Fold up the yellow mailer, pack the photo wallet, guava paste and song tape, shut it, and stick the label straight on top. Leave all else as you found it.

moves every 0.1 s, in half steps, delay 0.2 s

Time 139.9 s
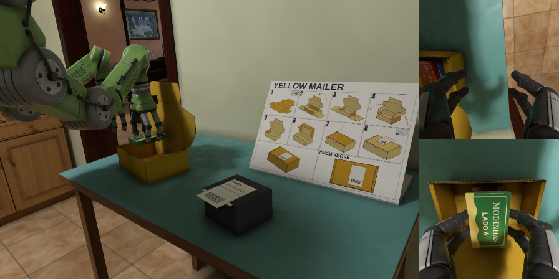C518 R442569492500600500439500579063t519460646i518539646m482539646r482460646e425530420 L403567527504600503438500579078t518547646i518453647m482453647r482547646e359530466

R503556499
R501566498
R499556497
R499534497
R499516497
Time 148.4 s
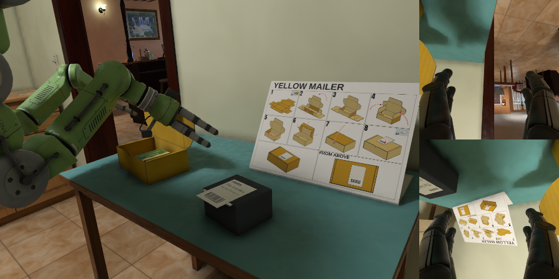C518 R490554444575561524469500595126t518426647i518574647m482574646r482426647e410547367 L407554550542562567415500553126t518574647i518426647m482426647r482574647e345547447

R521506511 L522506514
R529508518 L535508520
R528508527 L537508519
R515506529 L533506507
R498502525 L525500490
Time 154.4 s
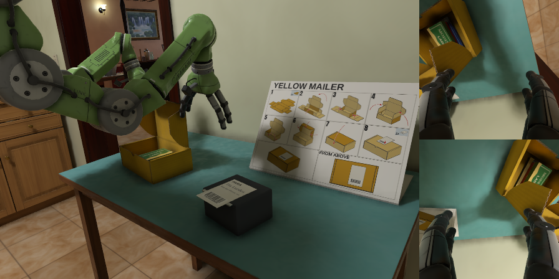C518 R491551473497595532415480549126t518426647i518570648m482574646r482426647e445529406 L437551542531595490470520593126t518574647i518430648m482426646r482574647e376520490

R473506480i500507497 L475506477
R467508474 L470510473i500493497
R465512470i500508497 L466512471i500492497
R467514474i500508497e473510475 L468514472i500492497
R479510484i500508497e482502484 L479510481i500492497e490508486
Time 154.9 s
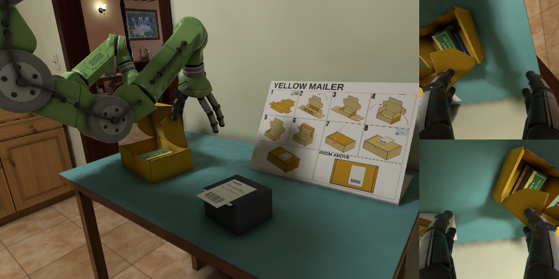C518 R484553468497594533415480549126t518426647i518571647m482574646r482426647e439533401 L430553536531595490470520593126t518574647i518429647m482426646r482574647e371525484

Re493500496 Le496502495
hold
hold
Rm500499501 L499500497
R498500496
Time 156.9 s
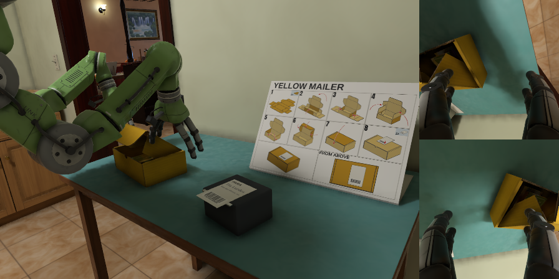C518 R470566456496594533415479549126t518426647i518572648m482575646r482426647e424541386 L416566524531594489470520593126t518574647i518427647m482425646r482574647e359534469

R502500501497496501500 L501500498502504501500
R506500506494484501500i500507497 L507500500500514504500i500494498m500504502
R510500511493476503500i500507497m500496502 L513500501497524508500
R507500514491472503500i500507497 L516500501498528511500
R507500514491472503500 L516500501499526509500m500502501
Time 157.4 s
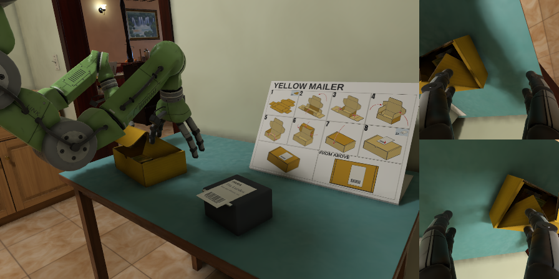C518 R471566458491595529411479541126t518426647i518573647m482575646r482426647e427539389 L417566524527595486479520596126t518574647i518426647m482427647r482574647e361532472

R506500513492474502500 L516500501499526509500
R505494510493478500500 L516500498500526512500
R503480502496488500500m500496501 L517498496500526514500i500496498
R499460497498498499500m500498501 L517496496502522518500
R489440491499508497500m500502500 L516496494503518521500m500499500
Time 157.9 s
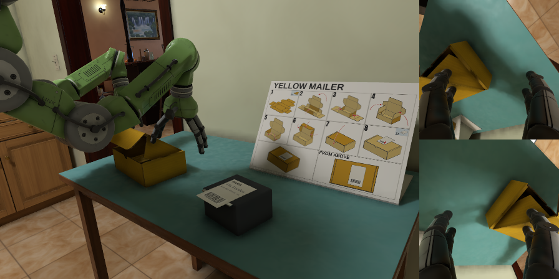C518 R473564461484597520405480522126t518426647i518576646m482571648r482426647e433533396 L422566525510597478503521598126t518574647i518423646m482428648r482574647e369524478

R469436489497518493500i500503499m500503499 L511496490502512518500
R438458493493530488500i500497502 L504496493502506511500i500499499m500499499
R414480497490538486500i500495502 Li500500499m500499499
R407488500488540485500 Li500501500
R404492505491540485500 Li500502502m500498500
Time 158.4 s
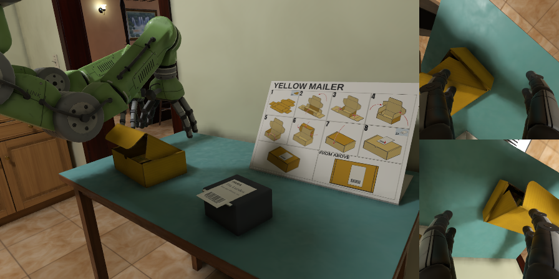C518 R461553459496598518410489542126t518426647i518576646m482574647r482426647e425528392 L424566524498598479509521597126t518574647i518423645m482428647r482574647e375518480

R400500507494536487500 Li500503502m500498500
R399510513499532490500
R400520519505526492500
R404526524507522493500 Lm500499499
R405528525509520494500 Le498482496
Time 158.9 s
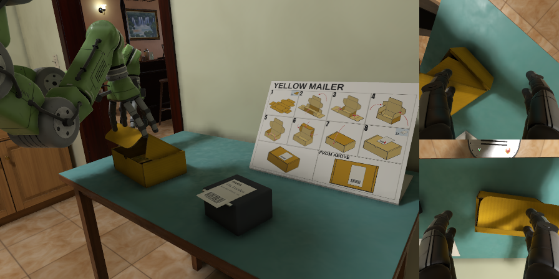C518 R435554463514598513428501569126t518426647i518574646m482574647r482426647e417531388 L424566524498598479508521597126t518574647i518426647m482426647r482574647e375518480

R419532526508516495500
R452538526504510498500
R485536524503504499500
R504526517
R512520510 L499500497
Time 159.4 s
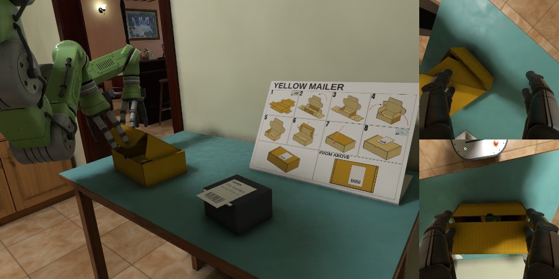C518 R418564470521597516437501578126t518426647i518574646m482574647r482426647e414540393 L424566524498598479508521597126t518574647i518426647m482425646r482574647e374515480

R515516510 Lm500501500
R517512511
R517510511
R517506511m500499500
R517504511 Lm500501501
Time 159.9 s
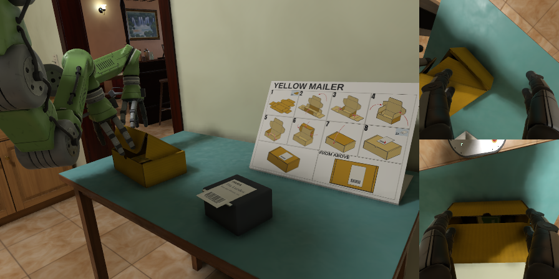C518 R422568474520597516437500578126t518426647i518574646m482575646r482426647e414542395 L424566524498598479508521597126t518574647i518426647m482426646r482574647e374515480

R512508508 L498504496
R504518500 L491514492e493504493
R496526495m500498501 L487522487e487506487
R493528493 L487522487
R487522487 L489520488m500502501
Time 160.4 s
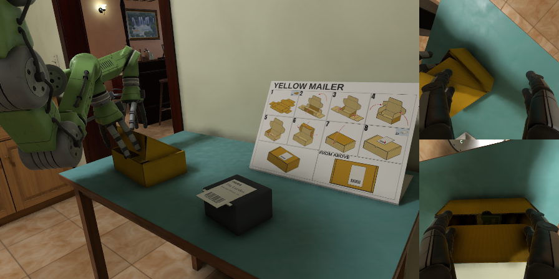C518 R424572475520597516437500577126t518426647i518574646m482574646r482426647e415544395 L422568523498598479508521597126t518574647i518426647m482425646r482574647e373516479

R476504475 L491516492
R481486459499502502500 L493516493
R513470447496502507500 L493518493
R544460440492500512500 L491522492
R559458438490500512500m500501500 L493524493
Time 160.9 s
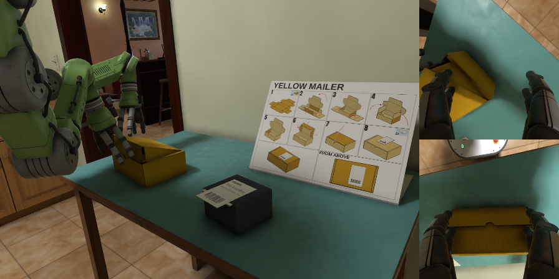C518 R422572467518597515437500578126t518426647i518574646m482573647r482426647e415545388 L420573521498598479508522597126t518574647i518426647m482426647r482574647e371519477

R567462441488500511500 L494526494
R576466449488500511500 L494526494m500502501
R581472459491500511500 L496522495
R588482474492500509500 L497520498
R594492484491500506500 L497516498
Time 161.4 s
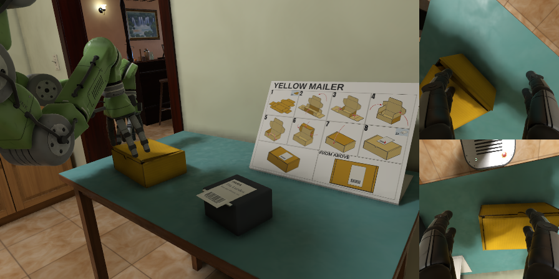C518 R441562453507600506437499578126t518426647i518574646m482574647r482426647e417534382 L419579520498598479508521597126t518574647i518426647m482426647r482574647e370522476

R592494490491500506500 L498510499
R581496493494500506500 L498506496
R556496494 L498498496
R534496496499500502500 L495486497i500503501m500503501
R514496497 L486472496i500503501
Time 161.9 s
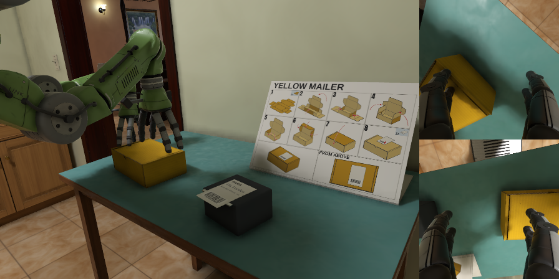C518 R463561450500600500437499577126t518426647i518574646m482574647r482426647e423527389 L419580521498598478508522597126t518574647i518425646m482426647r482574647e370523476

L476460496m500501500
L468450498i500499500m500499500
L468450498i500499500m500498499
L475462498
L486478500
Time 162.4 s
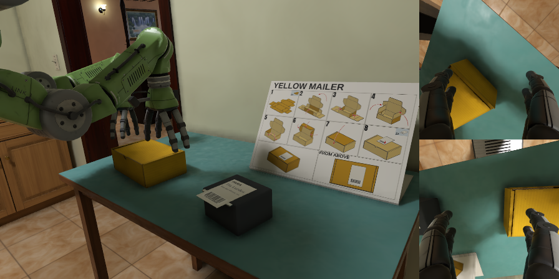C518 R464561450499600500437500578126t518426647i518574646m482574647r482426647e424526390 L412569520499598480509520598126t518574647i518426647m482426647r482574647e366518473

L496490500
L498496499e502488501
hold
hold
hold
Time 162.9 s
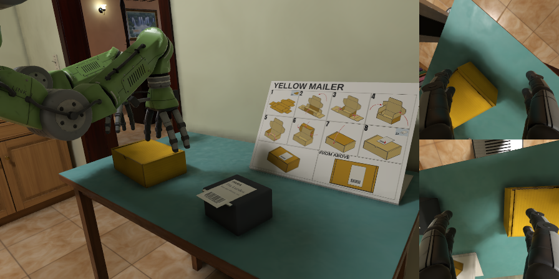C518 R464561450499600500437500578126t518426647i518574646m482574647r482426647e424526390 L411567520498598479509521597126t518574647i518426647m482426646r482574647e365515473

R503496499498496492500t500504500i500495501m500495500r500505500
R508496503496488483500t500510500i500489501m500490500r500510500e494498498
R515492507497476472500t500511500i500488500m500489500r500511500e488496492
R519490507496468462500t500509499i500490499m500490499r500510499e484506487
R522490507496464455500t500506499i500490499m500490499r500510499e480514480
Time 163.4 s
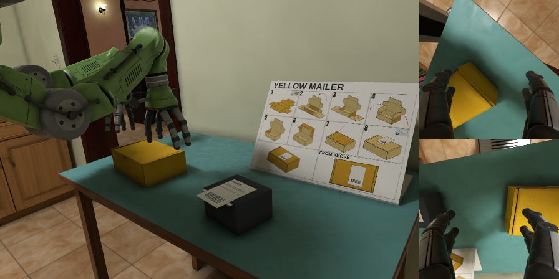C518 R467560451512599499430509571112t518436647i518563647m482564647r482436647e422525389 L411567520498598479509521597126t518574647i518426647m482426646r482574647e365515473

R523490508494462453500t500505500i500489500m500489500r500511500e480522475 Le502500501
R525490509494462453500t500506500i500488500m500488500r500512500
R526492507494462453500t500507500i500488500m500488500r500512500
R524492506497460453500t500508500i500488500m500488500r500512500
R524498506497460453500t500508500i500488500m500488500r500512500
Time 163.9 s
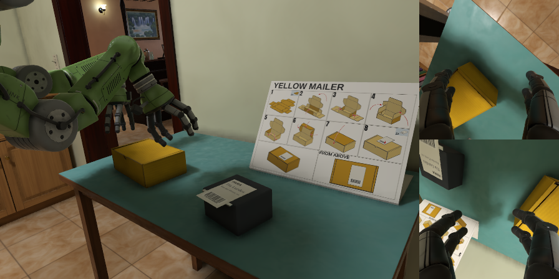C518 R476557454555583506422548539081t518448647i518545647m482545647r482455647e417531383 L411567520498598479509521597126t518574647i518426647m482426646r482574647e365515473

R524502506495462452500t500509500i500488500m500488500r500512500
R526506505494462453500t500509500i500488500m500488500r500512500
R527510506494462453500t500509500i500488500m500488500r500512500
R527514506495462452500t500511500i500489500m500488500r500512500
R528514504497462453500t500512500i500495500m500495500r500505500
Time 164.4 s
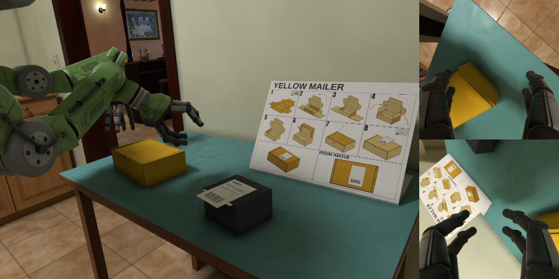C518 R483557456578558525438578512052t518460647i518528647m482529647r482471647e413537368 L411567520498598479509521597126t518574647i518426647m482426646r482574647e365515473

R528514504497460453500t500512500i500496500m500496500r500504500
R528516504496462455500t500506500
R525516502495464456500t500508497i500485495m500484495r500516495
R519512500497472467500t500502500i500499500m500499500r500501500
R513508499498482477500t500504500i500496499m500496499r500504499
